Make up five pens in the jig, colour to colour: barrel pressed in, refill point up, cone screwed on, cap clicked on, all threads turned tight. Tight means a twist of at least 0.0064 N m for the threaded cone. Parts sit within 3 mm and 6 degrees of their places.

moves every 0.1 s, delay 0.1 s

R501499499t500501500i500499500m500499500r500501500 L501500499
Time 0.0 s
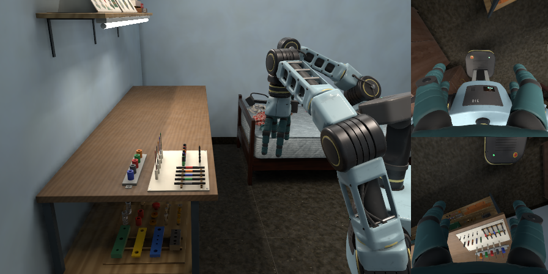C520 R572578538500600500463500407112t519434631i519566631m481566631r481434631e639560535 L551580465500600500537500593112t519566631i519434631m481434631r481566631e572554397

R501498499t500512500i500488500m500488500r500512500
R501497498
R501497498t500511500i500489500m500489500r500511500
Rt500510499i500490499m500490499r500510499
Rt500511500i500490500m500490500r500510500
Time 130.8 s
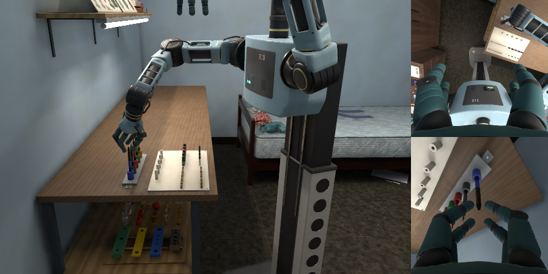C520 R426614543465591521438494421017t519483631i519517631m481516631r481484631e471533597 L492494500500600500468500595112t519566631i519434631m481434631r481566631e553468462

hold
R501499498500491500500
hold
hold
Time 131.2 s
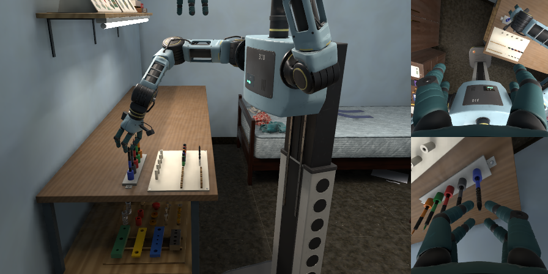C520 R426614542462591514455494411017t519483631i519517631m481516631r481484631e471532600 L492494500500600500468500595112t519566631i519434631m481434631r481566631e552468462

hold
R501499500
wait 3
Rt500505500i500496501m500495500r500506500
hold
R501499500m500495500r500506500
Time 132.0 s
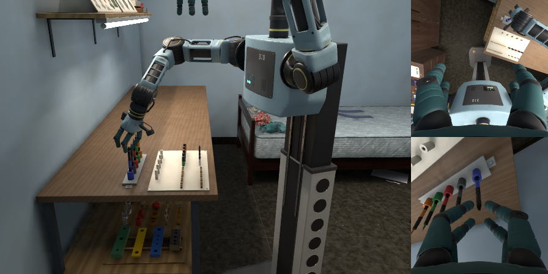C520 R426614542462591514455494411014t519485631i519515631m481515631r481486631e471532600 L492494500500600500468500595112t519566631i519434631m481434631r481566631e553468462

Rt500505500i500495500m500495500r500506500
Rt500505500i500494500m500495500r500506500
Rt500505500i500494500m500495500r500506500
Rt500499500i500499500m500495500
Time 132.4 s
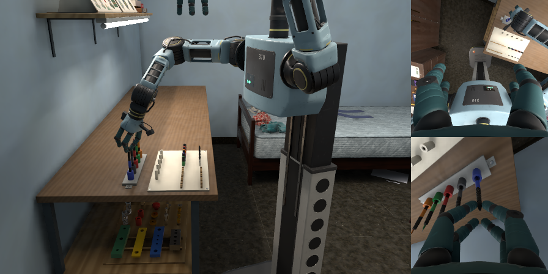C520 R426614543462591514455494411005t519490631i519511632m481509631r481493631e471532600 L492494500500600500468500595112t519566631i519434631m481434631r481566631e553468462

Rt500503498i500495497m500497498r500504498
R501500500500502500500t500505498i500491496m500494497r500507497
R502500501500514500500t500506498r500507496
R503499502500529500500
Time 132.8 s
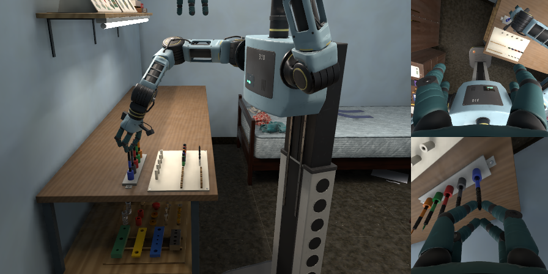C520 R426614543462591514454494411004t519490631i519510631m481507631r481495631e471532600 L492494500500600500468500595112t519566631i519434631m481434631r481566631e552468462

R505499503500549500500
R506499503500564500500
R508500502500574500500
R509500501500579500500
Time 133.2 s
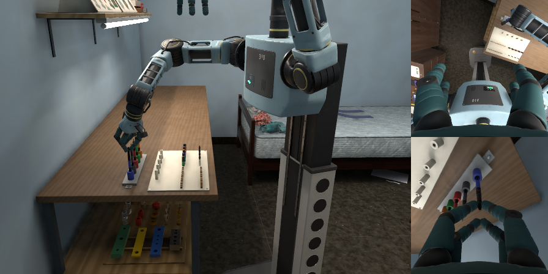C520 R427614544473592530417494444003t519491631i519510631m481507631r481495631e470535591 L492494500500600500468500595112t519566631i519434631m481434631r481566631e552468462

R510500499500581500500
R510499498500581500500
R509499497500581500500
R508499496500581500500
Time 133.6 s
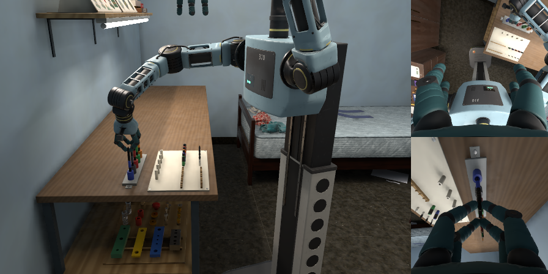C520 R430614544505592539403495525003t519491631i519510631m481507631r481495631e469540582 L492494500500600500468500595112t519566631i519434631m481434631r481566631e553468462

R507500495500581500500
R506499494500580501500e500508499
R504500493500580500500
R502499493500581500500
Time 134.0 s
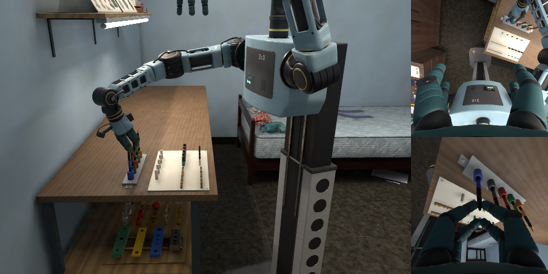C520 R433614542533592522455495589003t519491631i519510631m481507631r481495631e470543581 L492494500500600500468500595112t519566631i519434631m481434631r481566631e553468462

R500499493500581500500
R499499494500581500500
R497499494499581500500
R497499495499582500500
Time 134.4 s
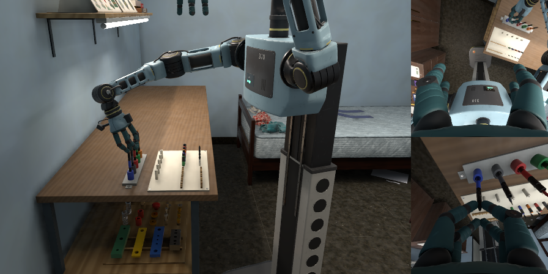C520 R432614539537592490537495593003t519491631i519510631m481507631r481495631e471544593 L492494500500600500468500595112t519566631i519434631m481434631r481566631e553468462

R496499496498582500500
R495499497498582500500e517491553
R495499498498581500500e518489547
R495499499498581500500
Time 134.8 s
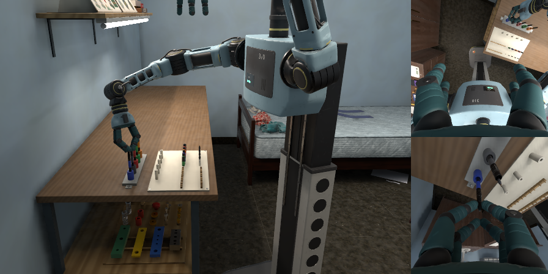C520 R430614538515592465595496532003t519491631i519510631m481507631r481495631e476543610 L492494500500600500468500595112t519566631i519434631m481434631r481566631e553468462

R495499501498581500500
R496499502497581500500
R497499503497581500500
R498498503497580500500
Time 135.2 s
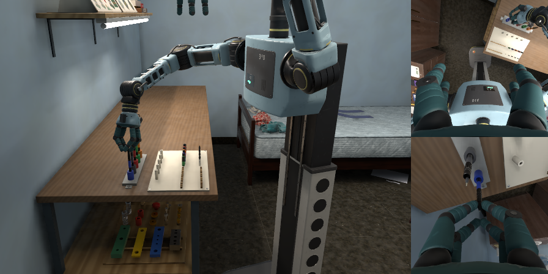C520 R427614538483592465587497450003t519491631i519510631m481507631r481495631e479539617 L492494500500600500468500595112t519566631i519434631m481434631r481566631e552468462

R498498503497572501500
R498498503498561501500e492502485
R499498502498542502500
R500499501499524501500
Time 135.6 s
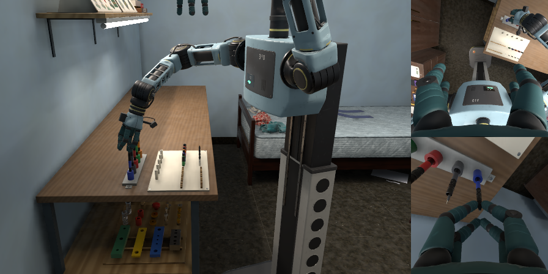C520 R426614540463592483531495405003t519491631i519510631m481507631r481495631e477540614 L492494500500600500468500595112t519566631i519434631m481434631r481566631e552468462

R501499500
hold
hold
hold
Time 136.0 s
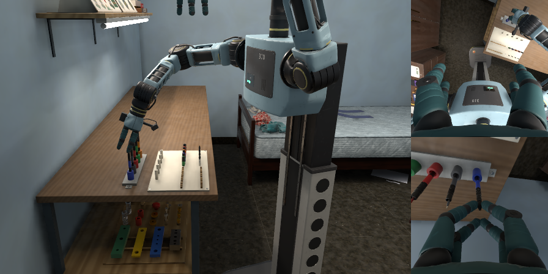C520 R426614540461591488517495402003t519491631i519510631m481507631r481495631e477540613 L492494500500600500468500595112t519566631i519434631m481434631r481566631e553468462

R501499499500497500500t500504499i500494498m500496498r500504498
R501499499500492500500t500501499i500498499m500499499r500501499
R502499498500481500500t500499500i500501500m500501500r500499500
R502499497501467500500t500497500i500503500m500503500r500497500
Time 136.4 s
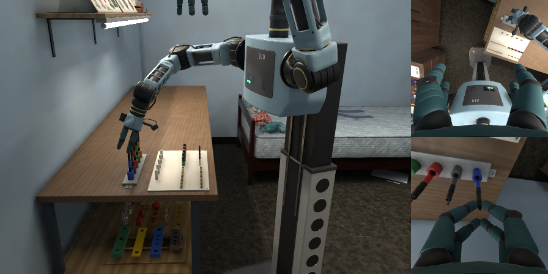C520 R426614540461591487521495402004t519490631i519511632m481508631r481494631e477540614 L492494500500600500468500595112t519566631i519434631m481434631r481566631e553468462

R504499496501450500500t500495500i500505500m500505500r500495500
R504499495501436500500t500492500i500507499m500508500r500491500
R505499495500426500500t500495499i500504499r500491500
R506499495500422500500t500498500
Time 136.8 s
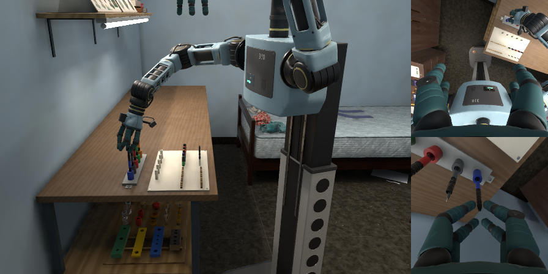C520 R427614539473592471566496425016t519484631i519516631m481513631r481488631e479540617 L492494500500600500468500595112t519566631i519434631m481434631r481566631e553468462

R506498495499420501500
R508498496499419501500
R509498497498418500500
R510498498499418500500e482506456
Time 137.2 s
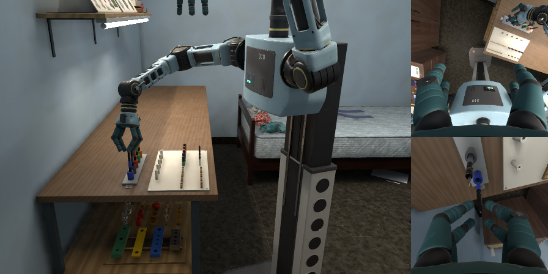C520 R429614538503592462600496498018t519483631i519517631m481517631r481483631e476542612 L492494500500600500468500595112t519566631i519434631m481434631r481566631e553468462

R510498500499418500500
R509498501499419500500
R507498504500419500500
R506498505500419500500
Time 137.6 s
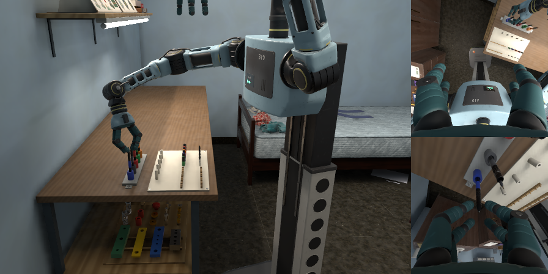C520 R432614538531592477567496574017t519483631i519517631m481517631r481483631e471544596 L492494500500600500468500595112t519566631i519434631m481434631r481566631e553468462

R505498506501419500500
R504498507501419500500
R502498507502419500500
R500499507502419500500
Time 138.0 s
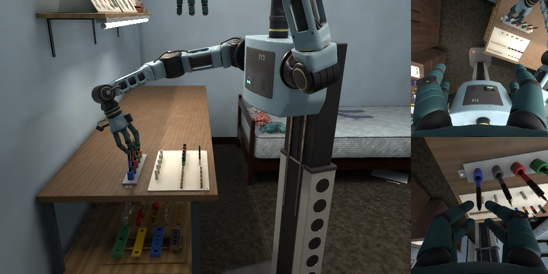C520 R433614541538592508489496599017t519483631i519517631m481517631r481483631e470543582 L492494500500600500468500595112t519566631i519434631m481434631r481566631e553468462

R498499507502419500500
R496499506501419501500
R495499505501419500500
R494499504501419500500e498481515
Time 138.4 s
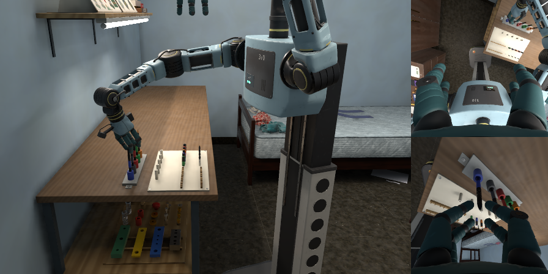C520 R432614544518592535418494557017t519483631i519517631m481517631r481483631e469540581 L492494500500600500468500595112t519566631i519434631m481434631r481566631e553468462

R494499502501420500500e499480521
R494499501501420500500e500482527
R495499498501420500500
R496499497501421500500
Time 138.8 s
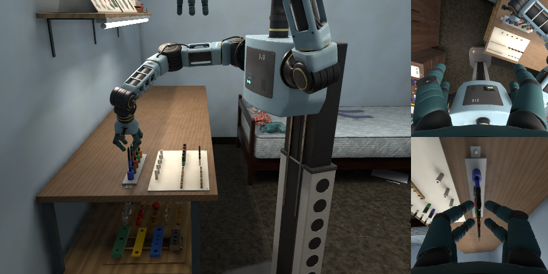C520 R428614544485592537403494477017t519483631i519517631m481517631r481483631e469535589 L492494500500600500468500595112t519566631i519434631m481434631r481566631e553468462

R497499496501429500500
R498499496501441500500
R499499497501460500500
hold
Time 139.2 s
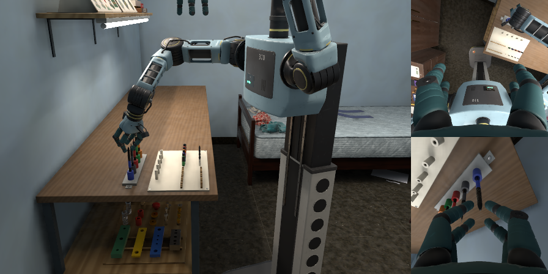C520 R426614543463591519444494418017t519483631i519517631m481517631r481483631e471532599 L492494500500600500468500595112t519566631i519434631m481434631r481566631e552468462

hold
hold
hold
hold
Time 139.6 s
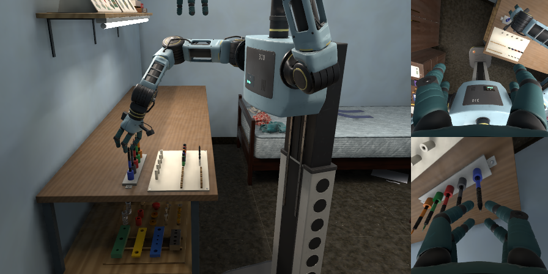C520 R426614543461591514455495411017t519483631i519517631m481517631r481483631e471531600 L492494500500600500468500595112t519566631i519434631m481434631r481566631e552468462

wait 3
Rt500505500i500496500m500495500r500505500
R501499499
Rt500506500i500496500
Rt500506500i500496500m500495500r500505500
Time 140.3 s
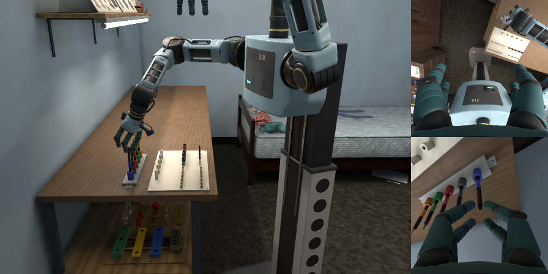C520 R426614543461591514455495411011t519487631i519514631m481513631r481487631e471531600 L492494500500600500468500595112t519566631i519434631m481434631r481566631e552468462

Rt500506500i500496500m500495500r500505500
Rt500501499i500496500r500505500
Rt500500499i500501500m500495500r500505500
R501500499m500495500r500505500
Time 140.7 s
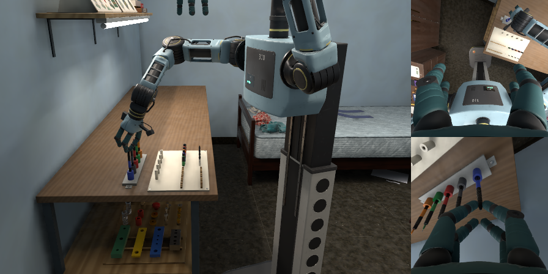C520 R426614543461591514455495411005t519491631i519512631m481508631r481492631e471531600 L492494500500600500468500595112t519566631i519434631m481434631r481566631e552468462

Rt500506498i500495498m500496498r500503498
Ri500494498r500503498
R502499500500507500500t500505499
R503499501500521500500i500494498
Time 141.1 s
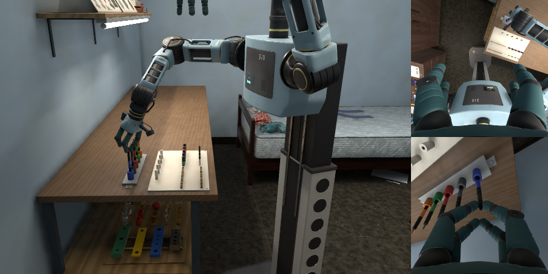C520 R426614543462591515454495411004t519492631i519512631m481507630r481493631e471531600 L492494500500600500468500595112t519566631i519434631m481434631r481566631e552468462

R504499502500539500500
R505500503500557500500
R507499502500570501500
R508499501500577501500
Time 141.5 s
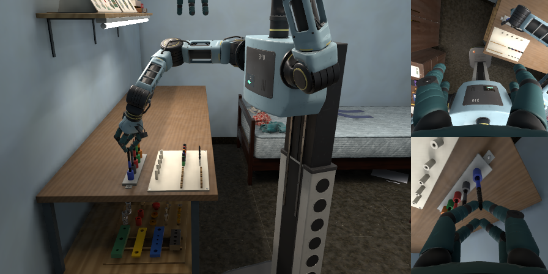C520 R427614544473591531417495444004t519492631i519512631m481507630r481493630e470534592 L492494500500600500468500595112t519566631i519434631m481434631r481566631e552468462

R509499500500580501500
R510500499500581501500
R510499497500581500500
R509499496500581500500
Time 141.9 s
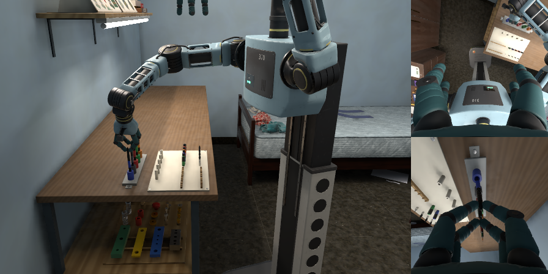C520 R430614544505591540403494525004t519492631i519512631m481507630r481493630e469539582 L492494500500600500468500595112t519566631i519434631m481434631r481566631e553468462

R508500495501581500500
R506500494501580500500
R505500493501580500500
R503500493500580500500
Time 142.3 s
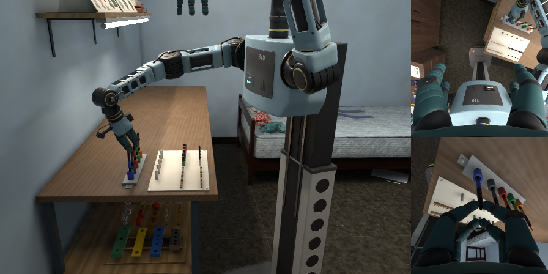C520 R433614542534591523455494589004t519492631i519512631m481507630r481493630e470544578 L492494500500600500468500595112t519566631i519434631m481434631r481566631e553468462

R501500494500581500500e501503530
R499499494500581500500
R498499494500581500500
R497499494500582500500
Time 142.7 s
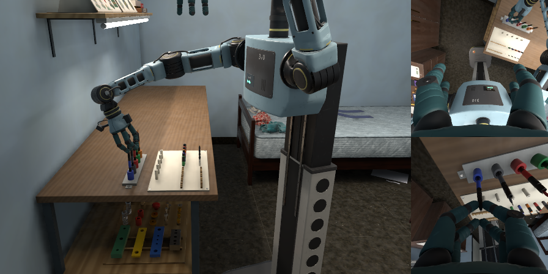C520 R432614539539592490537494593004t519492631i519512631m481507630r481493630e470544589 L492494500500600500468500595112t519566631i519434631m481434631r481566631e553468462

R496499496500582500500
R496499497500582500500
R495499498499581500500
R495499499499581501500
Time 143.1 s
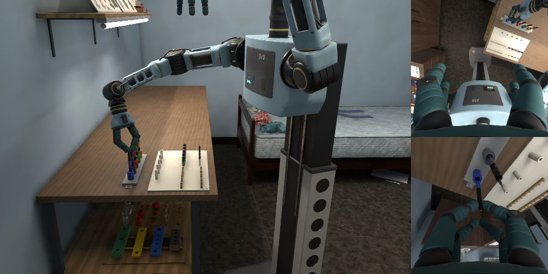C520 R430614538518592465595494532004t519492631i519512631m481507630r481493630e475543607 L492494500500600500468500595112t519566631i519434631m481434631r481566631e553468462

R495499500498581501500
R496499501498581501500
R497499502498581500500e507488515
R498499503498581500500
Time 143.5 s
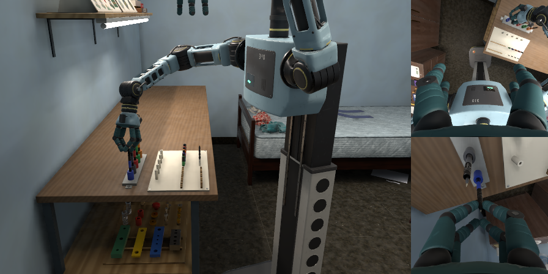C520 R427615538484592465587496450004t519492631i519512631m481507630r481493630e479540617 L492494500500600500468500595112t519566631i519434631m481434631r481566631e552468462

R498499503498576501500
R498499503498568502500
R499498502498552502500
R500498501499532502500
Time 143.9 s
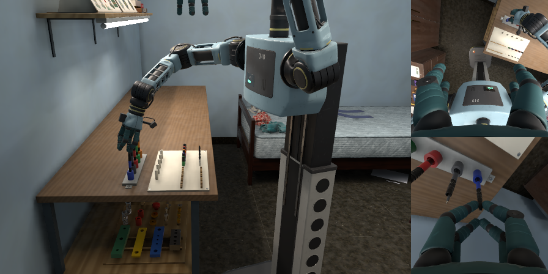C520 R426614540464592483531495405004t518492631i519512631m481507630r481493630e478540614 L492494500500600500468500595112t519566631i519434631m481434631r481566631e552468462

R500499501499516501500
R501499500
hold
R501499499500501500500
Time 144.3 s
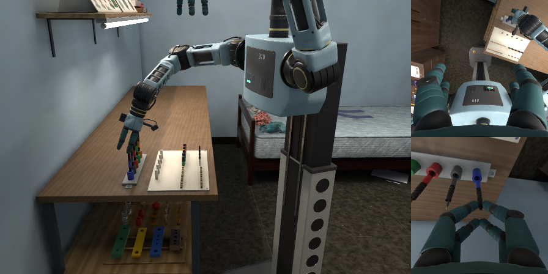C520 R426614540461591488518494402004t518492631i519512631m481507630r481493630e477540613 L492494500500600500468500595112t519566631i519434631m481434631r481566631e553468462

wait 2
Rt500502499i500498499m500499499r500501499
R502496499500498500500t500501500i500501500m500499500r500499500e499496499
R502488498502489500500t500498500i500502500m500502500r500498500e500492502
R504478498503476501500t500496500i500504500m500504500r500496500e503488508
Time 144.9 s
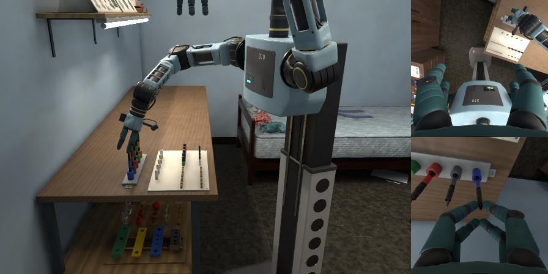C520 R426614540461591487520495402006t518491632i519513631m481507630r481492631e477539613 L492494500500600500468500595112t519566631i519434631m481434631r481566631e553468462

R512471501504458502500t500492499i500506500m500507500r500493500e511484522
R523470507504444503500t500494500i500503500
R542481519503435502500t500497500i500501500m500505501
R558494530501431501500i500499500
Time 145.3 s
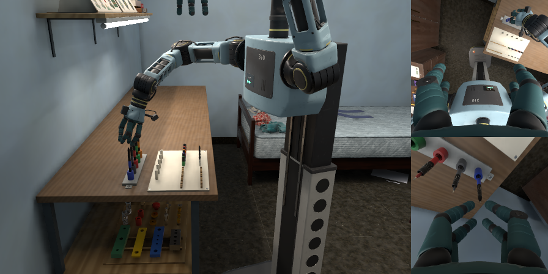C520 R431606541469591474564500423017t518484631i519517631m481514630r481486631e482535622 L492494500500600500468500595112t519566631i519434631m481434631r481566631e552468462

R571505538500429500500
R577511542499429500500i500499500
R579513543499429500500m500501500r500499501
R580513544499429500500
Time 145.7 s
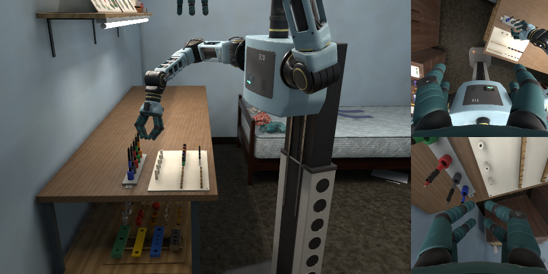C520 R453608553494592460599501486015t518484631i519516631m481515631r481485631e496536637 L492494500500600500468500595112t519566631i519434631m481434631r481566631e552468462

R580513546500428499500
R580514547500428499500
R578519547500428498500
R574525546500428498500
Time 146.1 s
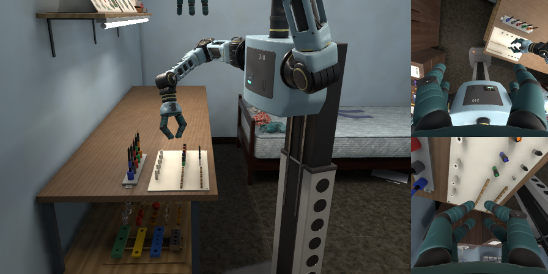C520 R477612568521592467583501556015t518484631i519516631m481516631r481484632e508536644 L492494500500600500468500595112t519566631i519434631m481434631r481566631e552468462

R566535541500430498500
R556544536501433499500
R543550526501441499500e476510488
R530551517501452499500
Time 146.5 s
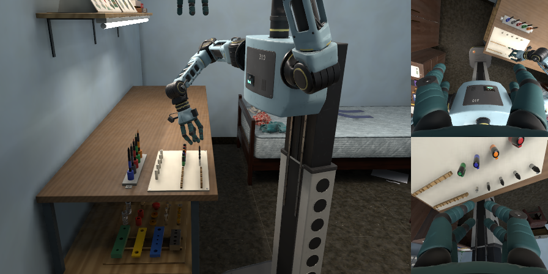C520 R495625580539592489526501597015t518484631i519516631m481516631r481484632e508538644 L492494500500600500468500595112t519566631i519434631m481434631r481566631e552468462

R518544509501468499500
R510535505
R505524502500492500500
R503517501
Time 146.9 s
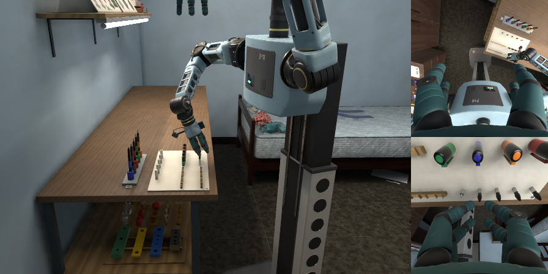C520 R499637583541591501499500600015t518484631i519516631m481516631r481484632e500541639 L492494500500600500468500595112t519566631i519434631m481434631r481566631e552468462

R501511500
R501507500500500501500
hold
hold
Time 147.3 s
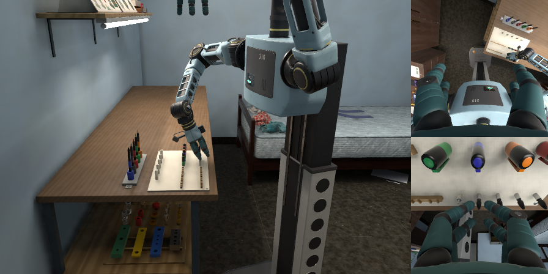C520 R499640583541591501498500600015t518484631i519516631m481516631r481484632e498542638 L492494500500600500468500595112t519566631i519434631m481434631r481566631e552468462

hold
R501499499
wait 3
Rt500506500i500495500m500495500r500506500
hold
Rt500506500i500495500m500495500r500506500
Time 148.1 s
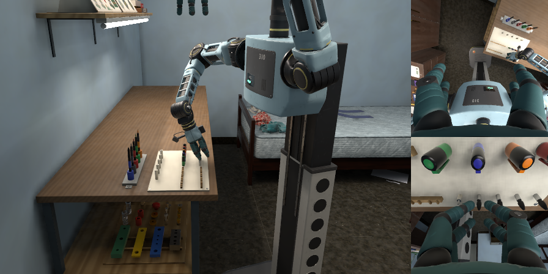C520 R499640583541591501498500600011t518487631i519514631m481514631r481486632e498542638 L492494500500600500468500595112t519566631i519434631m481434631r481566631e552468462

Rt500506500i500495500m500495500r500506500
Rt500500499i500495500m500495500r500506500
Rt500500499i500500499m500495500
Rt500504499i500497499m500499500r500502499
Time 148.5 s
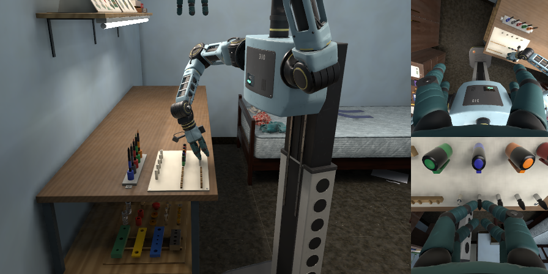C520 R499640583541591501498500600005t518489632i519511632m481508631r481493632e499542638 L492494500500600500468500595112t519566631i519434631m481434631r481566631e552468462

Rt500508498i500493497m500495497r500506497
R501494499i500492497m500494497r500507496
R501483500i500492497
R500469500500492500500
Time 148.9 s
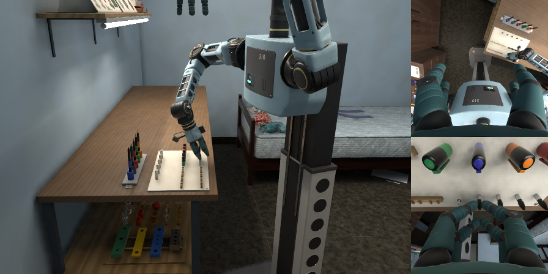C520 R499639582541591501498500600003t518491632i519511631m481507631r481495631e499541638 L492494500500600500468500595112t519566631i519434631m481434631r481566631e552468462

R498456501500476500500
R486451497500459500500
R466451490500445500500
R448456483501437500500
